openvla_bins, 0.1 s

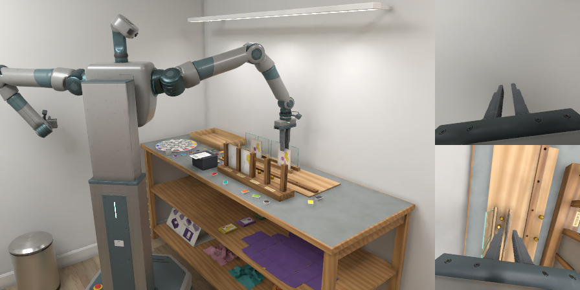R 378 18 2047, 2 96 29, -80 19 -57, 26. L -1046 -162 2221, -36 -31 88, 93 -12 34, 22. Base. Camera 774, -2 -96 -30

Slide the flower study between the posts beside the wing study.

128 129 128 130 128 128 0 128 128 128 128 128 128 43 128 128 128
